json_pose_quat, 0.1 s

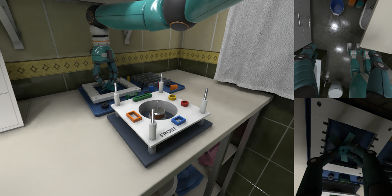R 647 -326 781, -1 -1 -100, 14 -99 1, 15, tips 0 -18 145, 12 14 147, -12 14 146. L 382 269 968, 0 0 -100, 0 -100 0, 126, tips 0 75 145, 12 -74 147, -12 -74 147. Base. Head -46 26. Camera 163 -66 967, 63 -64 -44, -72 -70 0
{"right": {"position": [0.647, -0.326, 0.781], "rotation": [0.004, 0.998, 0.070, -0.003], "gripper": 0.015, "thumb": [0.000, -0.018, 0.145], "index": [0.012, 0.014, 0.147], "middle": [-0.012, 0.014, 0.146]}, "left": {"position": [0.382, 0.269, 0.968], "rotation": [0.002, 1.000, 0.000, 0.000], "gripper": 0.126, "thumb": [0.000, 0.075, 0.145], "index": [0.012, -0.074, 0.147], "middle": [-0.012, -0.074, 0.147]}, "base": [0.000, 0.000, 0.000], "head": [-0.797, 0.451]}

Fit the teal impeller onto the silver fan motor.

{"right": {"position": [0.647, -0.325, 0.786], "rotation": [0.002, 0.997, 0.071, -0.005], "gripper": 0.000, "thumb": [0.000, 0.002, 0.136], "index": [0.012, -0.005, 0.139], "middle": [-0.012, 0.001, 0.140]}}
